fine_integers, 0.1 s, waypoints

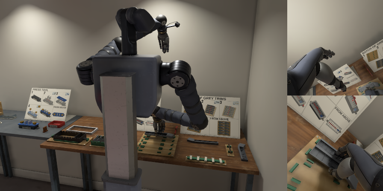R 485 -42 53, -1 0 -100, 100 3 -1, 31, tips 15 23 124, 20 69 126, 3 68 126, -13 69 122, -28 65 109. L 615 -80 616, 0 0 -100, -100 0 0, 96, tips 15 12 123, 21 -106 124, 4 -106 125, -13 -107 122, -28 -104 102. Base. Camera -929 -317 705, 94 24 -25, 25 -97 -2
48457,-4212,5320,-21832,-22536,98,3089,1537,2264,12435,2042,6876,12582,344,6831,12554,-1257,6945,12158,-2776,6484,10926,61474,-8040,61597,22214,-22208,-15,9600,1509,1198,12309,2108,-10566,12423,399,-10620,12530,-1252,-10689,12155,-2813,-10438,10221,0,0,0

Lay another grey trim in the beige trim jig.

48518,-4003,4908,-21832,-22532,13,1629,1437,4064,12035,2015,5815,12341,376,6277,12397,-1237,6726,12104,-2759,6557,10924,61431,-8170,61610,22216,-22213,-13,9600,1509,1197,12309,2108,-10566,12423,400,-10620,12530,-1252,-10689,12155,-2813,-10438,10221,-9,-2,-5
